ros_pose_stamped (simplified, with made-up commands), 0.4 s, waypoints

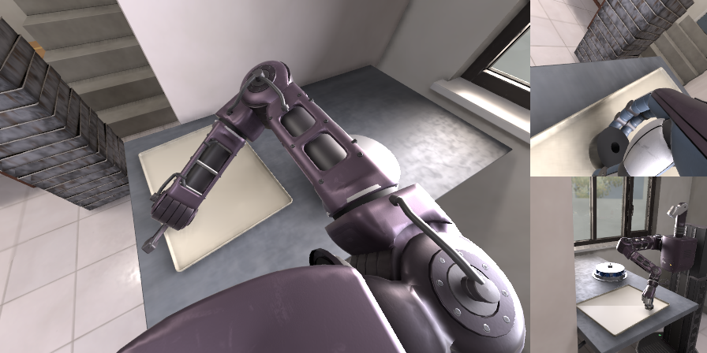R 366 147 26, 0 0 -100, 85 52 0, 40, tips 12 8 105, 20 61 105, 5 62 105, -8 34 56, -18 33 50. Base. Head -20 57. Camera 116 -25 505, 51 -18 -84, -34 -94 0
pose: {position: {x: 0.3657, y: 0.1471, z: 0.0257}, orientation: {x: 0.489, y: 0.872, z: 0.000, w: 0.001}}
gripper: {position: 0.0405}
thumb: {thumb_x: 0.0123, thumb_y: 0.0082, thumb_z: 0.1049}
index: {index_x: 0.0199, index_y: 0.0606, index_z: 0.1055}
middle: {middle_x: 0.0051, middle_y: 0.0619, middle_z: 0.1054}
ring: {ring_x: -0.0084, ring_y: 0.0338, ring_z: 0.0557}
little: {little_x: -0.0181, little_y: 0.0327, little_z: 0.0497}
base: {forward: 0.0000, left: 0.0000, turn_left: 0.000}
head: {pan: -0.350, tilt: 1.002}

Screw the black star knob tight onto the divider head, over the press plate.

pose: {position: {x: 0.3661, y: 0.1430, z: 0.0733}, orientation: {x: 0.489, y: 0.872, z: 0.000, w: 0.001}}
gripper: {position: 0.0234}
thumb: {thumb_x: 0.0132, thumb_y: 0.0179, thumb_z: 0.1043}
index: {index_x: 0.0198, index_y: 0.0598, index_z: 0.1048}
middle: {middle_x: 0.0051, middle_y: 0.0563, middle_z: 0.1039}
ring: {ring_x: -0.0084, ring_y: 0.0338, ring_z: 0.0522}
little: {little_x: -0.0170, little_y: 0.0327, little_z: 0.0473}
base: {forward: 0.0000, left: 0.0002, turn_left: 0.000}
